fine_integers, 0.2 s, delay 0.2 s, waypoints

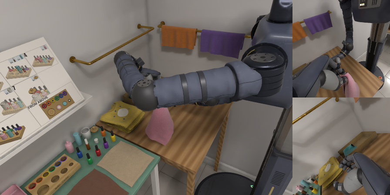R 460 -22 170, 72 62 -31, 65 -76 -1, 40, tips 15 19 124, 21 74 125, 4 75 125, -13 75 122, -27 77 109. L 458 120 331, -37 14 -92, 39 92 -2, 0, tips 17 -39 124, 22 -52 126, 3 -46 124, -13 -47 122, -27 -48 109. Base. Camera 95 819 858, 43 -70 -58, -88 -47 -8
45996,-2205,16981,-21173,-7778,-15274,4049,1510,1900,12450,2096,7430,12514,378,7468,12536,-1283,7476,12197,-2719,7693,10882,45782,11981,33051,-5527,-26824,-870,0,1682,-3876,12397,2237,-5179,12611,252,-4635,12377,-1251,-4722,12194,-2710,-4849,10904,0,0,0

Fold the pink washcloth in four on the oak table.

45820,-1356,16968,-20867,-8186,-15048,4096,1497,1899,12405,2100,7423,12581,370,7484,12525,-1234,7466,12187,-2717,7697,10879,44925,12124,32940,-7135,-26447,-1324,0,2073,-7925,9993,1748,-2493,11177,487,-3708,11790,-1251,-4719,12196,-2753,-4926,10903,2,0,3
